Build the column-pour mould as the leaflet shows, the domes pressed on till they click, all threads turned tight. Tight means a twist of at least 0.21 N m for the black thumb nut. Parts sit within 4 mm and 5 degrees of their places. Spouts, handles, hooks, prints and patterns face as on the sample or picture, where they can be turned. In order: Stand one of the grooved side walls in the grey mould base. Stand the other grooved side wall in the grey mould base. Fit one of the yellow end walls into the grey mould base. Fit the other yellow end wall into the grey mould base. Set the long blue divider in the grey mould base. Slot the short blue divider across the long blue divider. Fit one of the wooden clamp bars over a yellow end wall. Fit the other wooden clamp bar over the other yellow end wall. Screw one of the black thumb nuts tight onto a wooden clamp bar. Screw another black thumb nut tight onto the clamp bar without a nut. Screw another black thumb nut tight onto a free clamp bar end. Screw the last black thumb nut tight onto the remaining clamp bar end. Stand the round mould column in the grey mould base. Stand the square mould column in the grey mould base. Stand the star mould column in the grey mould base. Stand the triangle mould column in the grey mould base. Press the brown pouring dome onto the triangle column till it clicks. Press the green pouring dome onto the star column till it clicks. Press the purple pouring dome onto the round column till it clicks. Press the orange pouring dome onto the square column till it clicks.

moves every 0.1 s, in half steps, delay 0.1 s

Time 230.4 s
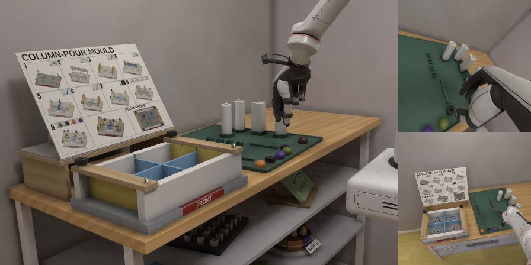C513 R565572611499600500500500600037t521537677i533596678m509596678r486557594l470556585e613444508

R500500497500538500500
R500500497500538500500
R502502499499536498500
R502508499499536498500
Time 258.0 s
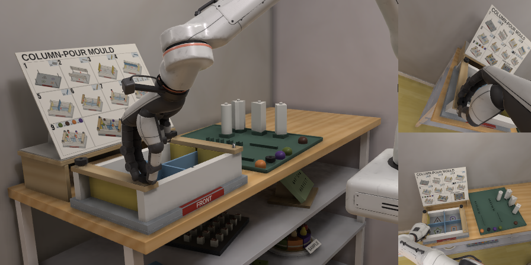C513 R467569475499600500439499580019t520546676i535585678m509588677r486561579l469560572e579455478

R505498504499548498500
R505498504500556497500t508533488
R507498503500556497500
R508498504499558498500
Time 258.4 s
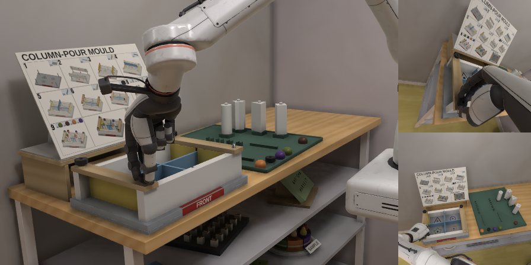C513 R466569475499600500473500596019t518546676i535584678m509588677r486561579l469560572e571462474

R508498504499558498500
R510498503499558498500t512533487m499485493
R510498503498554497500
R511498502498536497500
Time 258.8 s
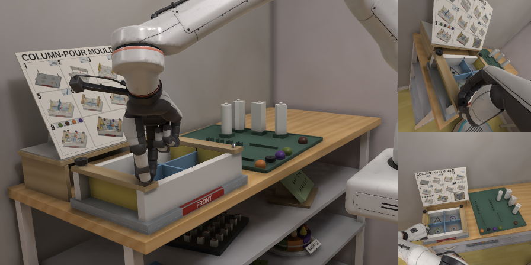C513 R466569476499600500512500599019t516545675i535583677m509588677r486561579l469560572e562470472

Rt515534487
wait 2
Rt509518495i497492497m500492497
Rt499500500i500499500m500499500
Rt500499500i500501500m500501500
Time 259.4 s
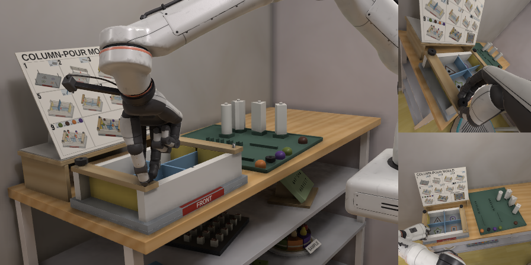C513 R466569476499600500517500599020t515545676i535583677m509589677r486561579l469560572e561472472

R510498500499504498500t500499500i500502500m500502500
Rt501499500i499502500m500503500
Rt500499499i499501499m500503500
Rt503493500i500511499m500508500r500498505l501498505
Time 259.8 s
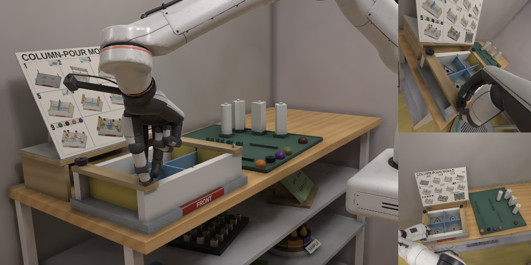C513 R467569476499600500519500598026t515542676i535587678m509591677r486561579l469560572e560472472

Rt504492500i499513499m500508500l500498504
Rt505494501i499512500m500505501r500497510l501497508
Ri499504501r500499506l500499505
Ri499499501r500500505l500500505
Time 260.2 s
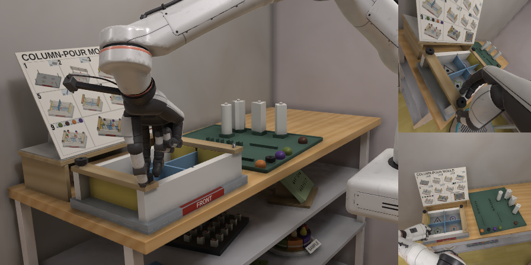C513 R467569476500600500519500598044t520534676i534600677m509598678r486558588l469556579e560472472

Rr500500503l501500502
Rt501500500r500500503l501500502
Rr500500503l501500502
Rr500499502l500500502
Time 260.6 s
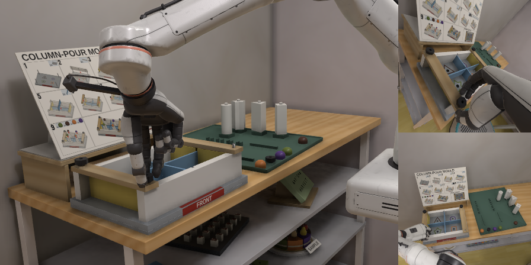C513 R467569476500600500519500598042t521534676i533598678m509598678r486558592l469557583e560472472

R503494500t500501500m500499500r500499502l501499502
R503486500t501509498i500495499m500495498r500499500l501499500
R506478505500498500500t500502500i500498500m500498500r500499501l501499501
R510474510500496500500t501508499i500496499m500496499r500500499l500500499
R519470521500492500500t501518496i499491498m500491497r500501496l500501497
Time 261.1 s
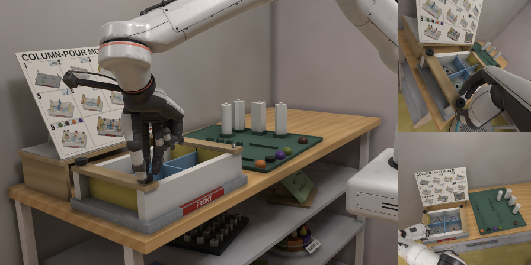C513 R468566476500600500518500598035t522539676i533595678m509595677r486557593l470555584e562470473

R528470532500488500500t500501500i500499500m500499500r499500500l500500501
R537472545500482500500t499493501i500503501m500504501r500500502
R548478557498476501500t499487503r500500503l500500502
R557484567498470501500r500500501l501500501
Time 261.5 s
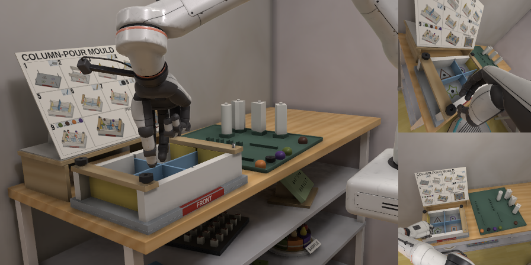C513 R474561484500600499506501600032t521541676i533594678m509594677r486557593l470555584e573459478

R564492577499468498500
R568498582499466498500
R569500583500466500500
R569498583500466500500
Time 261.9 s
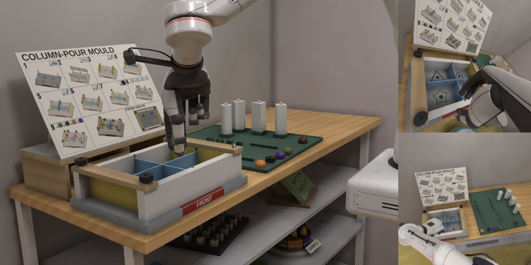C513 R487560501501600497481503598037t521537677i533595678m509596677r486557594l470556585e593448487

R569498583500464500500
R567500585499464498500
R567500585499466498500
R569502586500466500500
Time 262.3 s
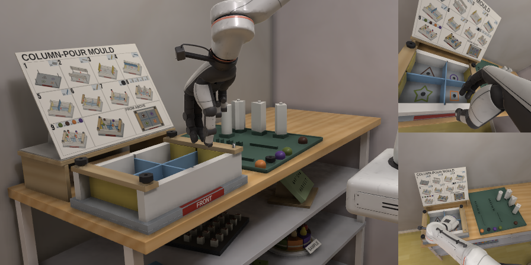C513 R501561519502600495455505589037t521537677i533595678m509596677r486557594l470556585e612443492

R568504582500466500500
R564510580500468500500
R556514573502472499500
R551516565502474499500
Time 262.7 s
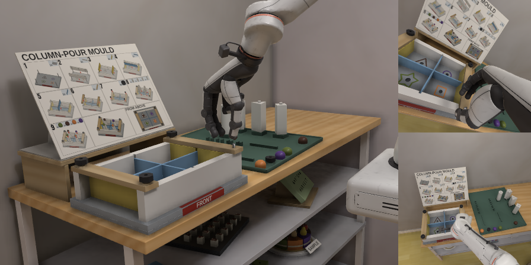C513 R515563536504600494434507575037t521537677i533595678m509596677r486557594l470556585e623442492

R544516555502476499500
R538518547502482499500
R534518542500484497500
R533518540499482498500
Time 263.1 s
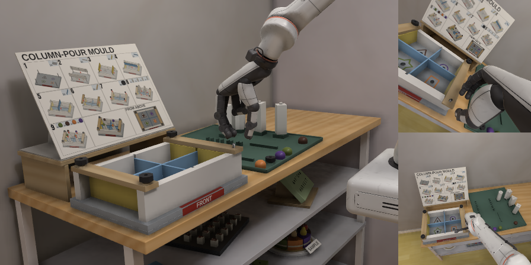C513 R524567547506600495423507563037t521537677i533595678m509596677r486557594l470556585e624442492

R532518538500484500500
R532520538502484499500
R531520537502484499500
R529522538500484500500
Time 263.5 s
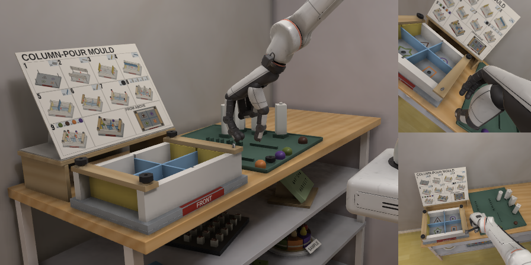C513 R531571555507600495416508553037t521537677i533595678m509596677r486557594l470556585e621442494

R532524538500484500500
R533524540502482499500
R533524540502482499500
R534526545502482499500
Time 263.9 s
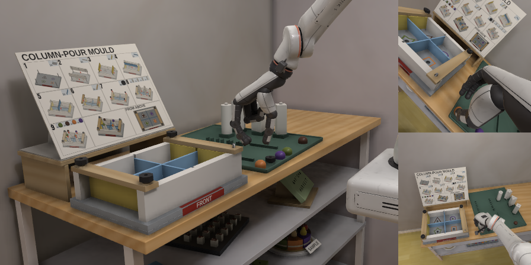C513 R537576563508600496410509542037t521537677i533595678m509596677r486557594l470556585e617443499

R541532552500478497500
R545536554499476498500
R538530547500480500500
R530524535502484499500
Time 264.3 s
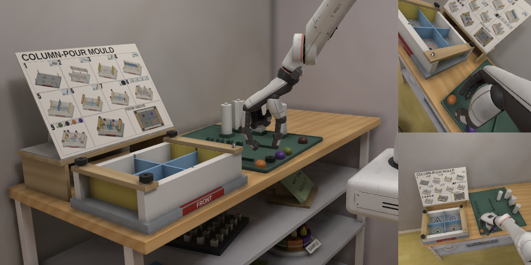C513 R546583574509600496404510527037t521537677i533595678m509596677r486557594l470556585e613445510

R522516524502490499500
R512508514502494499500
R506502505
hold
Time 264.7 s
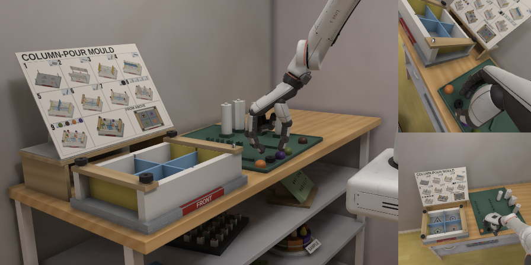C513 R549586579510600498403510521037t521537677i533595678m509596677r486557594l470556585e612446514

hold
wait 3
R500500497
R499500496
hold
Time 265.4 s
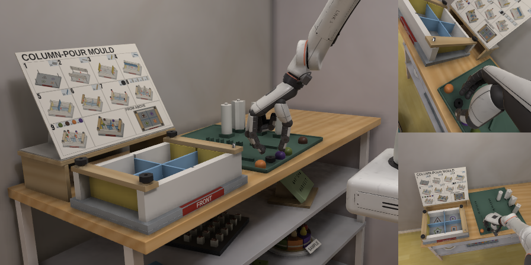C513 R549586579510599498403510521037t521537677i533595678m509596677r486557594l470556585e612446514

hold
hold
R501500502500506500500
R500502503500514500500
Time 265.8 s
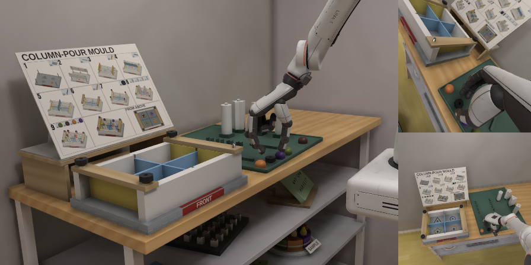C513 R549587579510599498403510522037t521537677i533595678m509596677r486557594l470556585e612446514

R499506506500522500500
R499508506500528500500
R499510506500524500500
R500514503500516500500
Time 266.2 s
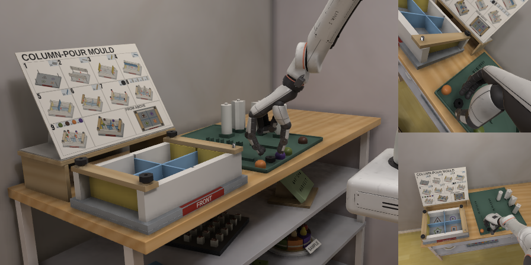C513 R549588580510599496409510539037t521537677i533595678m509596677r486557594l470556585e611446513

R500520500500508500500
R502522499
R502516499
R502512499
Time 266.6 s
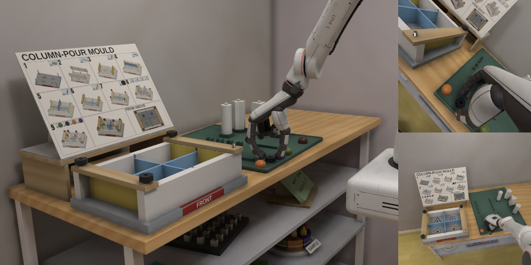C513 R549593580510599495410511542037t521537677i533595678m509596677r486557594l470556585e609447516

hold
R500500500
hold
Ri501501500
Rt500504500i501499500m500498500
Rt500506500i500496500m500496500
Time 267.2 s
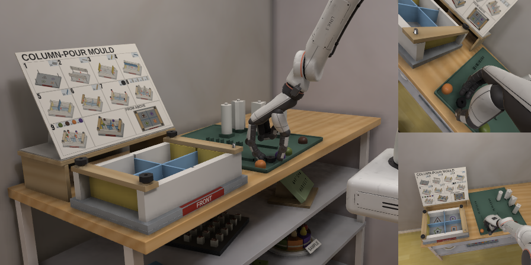C513 R549594580509599495410510542036t521538677i534595678m509596677r486557594l470556585e609447517

R502500499
Rt500506500i500496500m500496500
Ri500496500m500496500
Rt500506499i500496500m500496500
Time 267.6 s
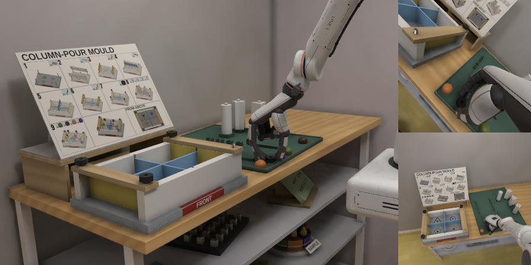C513 R549593580510599495410511542028t521541677i534590678m509590678r486557594l470556585e609447517

Rt500507499i500496500m500496500
Rt500503499i500501500m500496500
Rm500496500
Rm500496501
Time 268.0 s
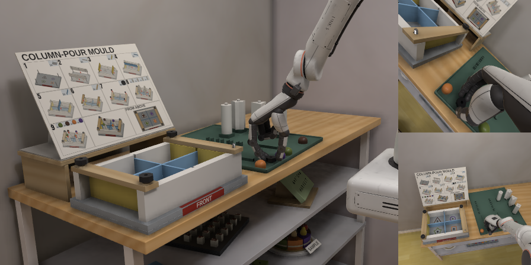C513 R549593580510599495410511542025t521541677i534590678m509586678r486557594l470556585e609447517

Rt501506499i500497500m500499500
Rt502517496i499492498m500495497r500500497l500500497
Rt502527492i498488497m500491495r500500496l501500496
Rt503530491i498488496m499489495r500500496
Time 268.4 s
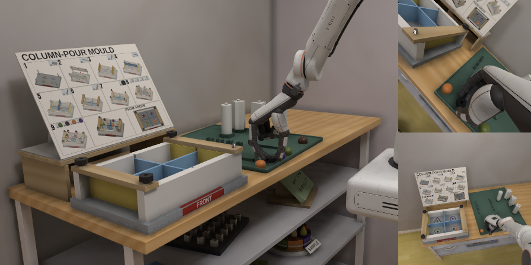C513 R549593580510599495410511542022t521543677i534588678m509584677r486557591l470556582e609447517

R500500500t503529491i498487496m499489495r500500496l501501496
R499494498t503528491r500500496l501501496
R499488498r500501496
R495480493501494502500i497486495r500501496l500501497
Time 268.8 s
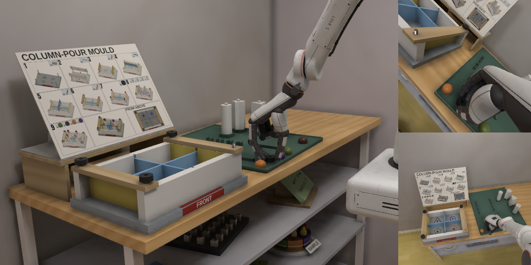C513 R549592580510599495410511542020t521545676i534588678m508584677r486557587l470557578e610447516

R494472487501488502500r500501496l500501497
R488466479501484502500
R484464474501480502500r500501496l500501497
R478464469500472503500
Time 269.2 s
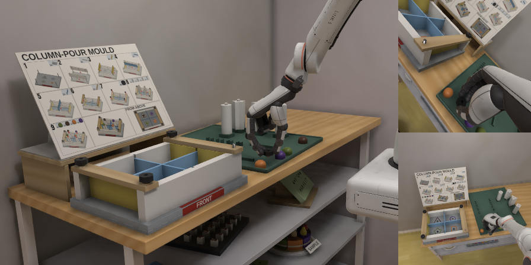C513 R546586576509600498406509532020t521545676i533589678m508584677r486558583l470558575e612445511

R475464464500468503500
R471466459500464503500r499502498l500501499
R472468456500462503500
R472468456497462502500
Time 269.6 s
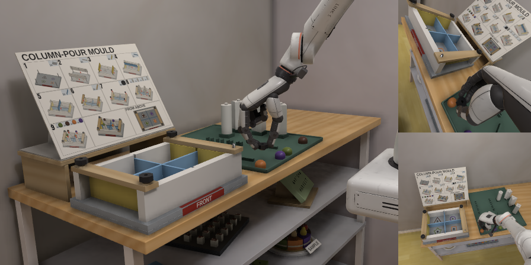C513 R540579568507600501400507506020t521545676i533589678m508584677r486560580l469559573e613444507

R471468459497462502500
R471468459498462504500
R470470458498462504500
R472470456497462502500
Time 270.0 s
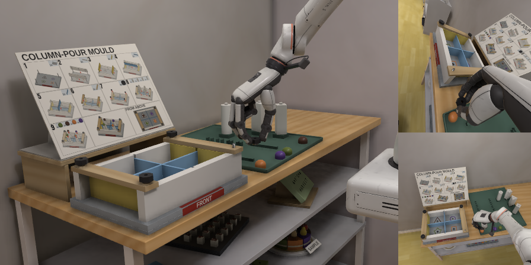C513 R533572559505600502403506478020t521545676i533589678m508584677r486560580l469559573e613444505

R470468458495462503500
R471470459495462503500
R471474459497464502500
R471476459497464502500t502526491i498485495r500502499
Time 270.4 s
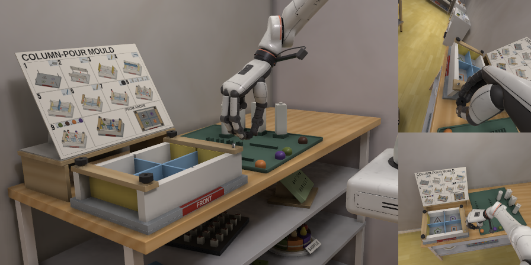C513 R527566550503600502413504451020t521545676i533589678m508584677r486560580l469559573e611444506

R472480461495464503500
R475488464495466503500
R478494469497472502500
R483496473497478502500
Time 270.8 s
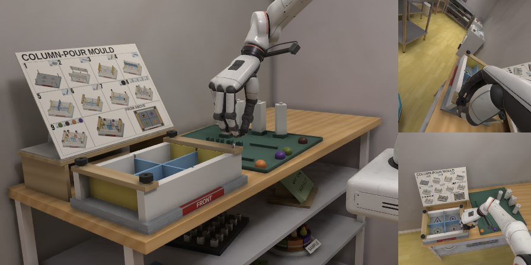C513 R521563542501600501428501431020t521545676i534588678m508584677r486561579l469559572e606446508

R489498481498484501500
R494502487498490501500
R497504492497494500500
hold
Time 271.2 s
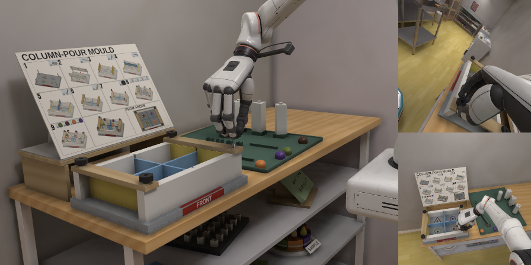C513 R519563539500600500434500425020t521545676i534588678m508584677r486561579l469559572e604446509

hold
hold
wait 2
R500502500
R500504500
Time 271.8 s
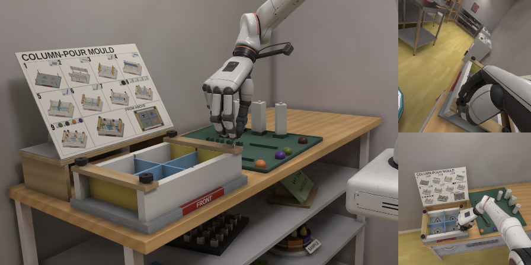C513 R519563539500600500434500425020t521545676i534588678m508584677r486561579l469559572e603447510

R499508498502500499500
R499510498
R502510499
R503508500
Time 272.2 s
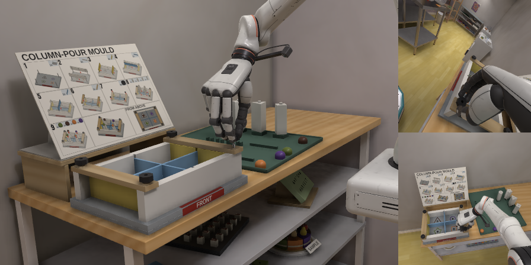C513 R518566539501600500434501425020t521545676i534588678m508584677r486561579l469559572e602447510

R503506500
R502504499
R502502499
hold
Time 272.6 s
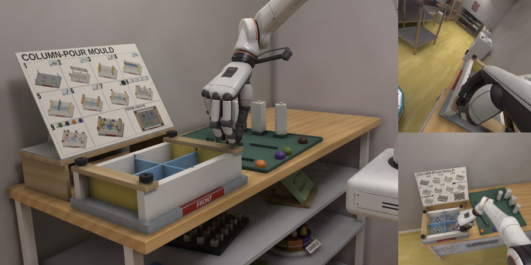C513 R518567539501600500434501425020t521545676i534588678m508584677r486561579l469559572e602447511

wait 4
R503498500
hold
hold
R503498500
hold
hold
R503504500
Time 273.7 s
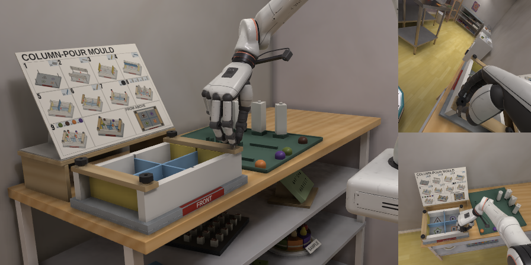C513 R518567539501600500434501425020t521545676i534588678m508584677r486561579l469559572e602447511

R503508500500504503500
R503506500500528503500
R504502499498554501500
R504502499500568500500
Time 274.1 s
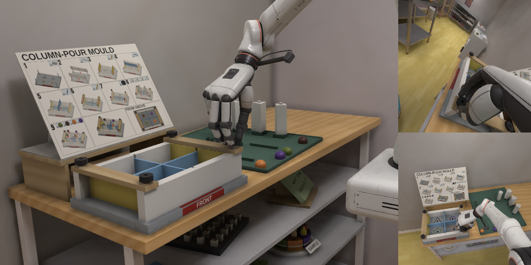C513 R518568539500600500421500439020t520546676i534589678m508585678r486561579l469559572e606446508

R504502499501572502500t504524492i497484494m500487494
R503502498501570502500
R503502498501568502500
R503502498501562502500
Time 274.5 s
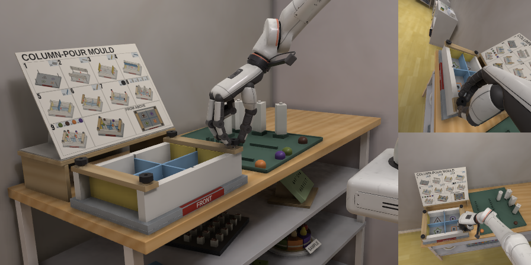C513 R518568539501600499401501487020t520545676i534588678m509585677r486561579l469559572e616443498

R503502498501552502500
R503502498501546502500
R503502498501534502500
R502502499502524499500
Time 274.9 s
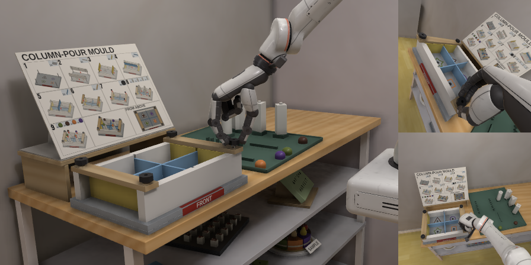C513 R518568539500600499402500521020t520546676i534588678m509585677r486561579l469559572e622442493

R502502499502520499500t505525492i497484495
R503502498500518500500
R503502498501518502500
R502504499500518500500
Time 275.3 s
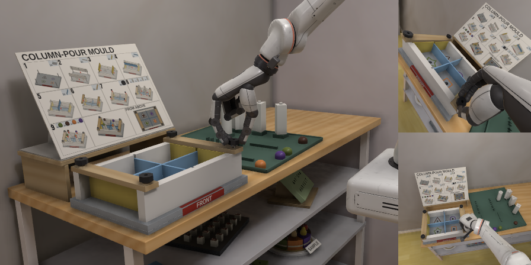C513 R518568539500600500406500535020t520546676i534589678m509585677r486561579l469559572e624442492

R502502499500518500500
R502502499500518500500
R502504499502518499500
R502504499502518499500
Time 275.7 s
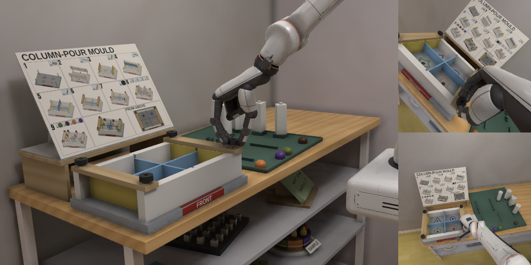C513 R518568539500600500412501547020t520545676i534588678m509585677r486561579l469559572e625442491

R502502499500518500500
R502502499500518500500t506525492
R502502499500518500500
R502502499501518502500
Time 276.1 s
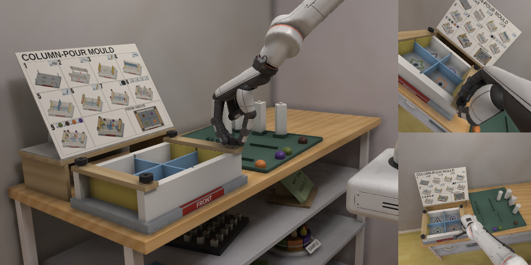C513 R518568539500600499419501558020t520545676i534588678m509585677r486561579l469559572e625442491

R502502499501518502500
R502502499502512499500
R500502500502506499500
hold
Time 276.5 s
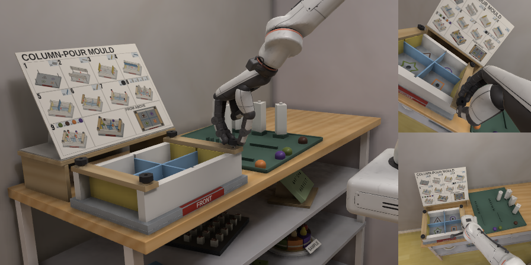C513 R518568539500600500424500565020t521545676i534588678m509585677r486561579l469559572e625442491

hold
R501498502503500505500t505521494i497486495m499489495
R495494503507500507500t502509498i499494498m500495498
R466494500507500507500t499500500i500501500m500501500
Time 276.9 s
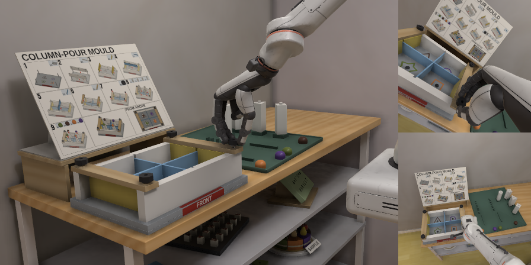C513 R518568539498600502425497566021t521544676i534588678m509584677r486561579l469559572e625442491

R437496501t499500500m500502500
R431498524t503504499i501505501m500504501
R449500553t503510498i500504500m500504500
R493498566t497507497i500505500m500506500r500500501l500500501
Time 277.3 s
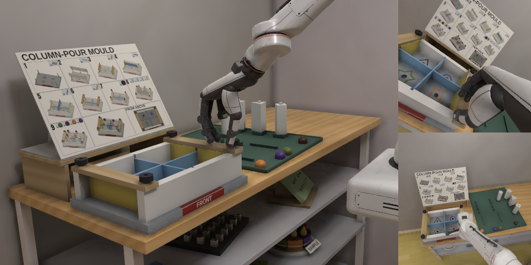C513 R506568543497600503425495566028t524539677i534590678m509587677r486561579l469559572e615443495

R535498556t496496499i500508500m500511500r500499502l500500504
R559496522r500497509l501497507
R562496488t500496501r500498505l502495506
R539498455t501496501r500498509l501497506
